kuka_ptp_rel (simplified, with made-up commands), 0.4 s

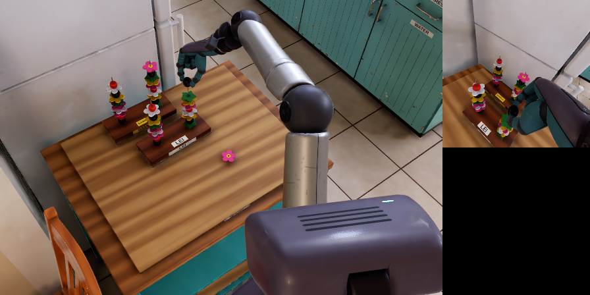R joints 33 44 18 58 32 64 -46, 675 -115 242, -9 37 -93, 94 34 4, 11, tips 15 28 124, 15 62 126, 7 46 63, -10 42 56, -22 42 50. Torso joints 664. Base. Camera -91 335 1141, 47 -35 -81, -58 -82 2

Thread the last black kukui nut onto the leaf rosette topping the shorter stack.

PTP_REL {A1 0.51, A2 1.57, A3 0.54, A4 2.65, A5 0.50, A6 -3.28, A7 -2.70}
GRIP(0.0)
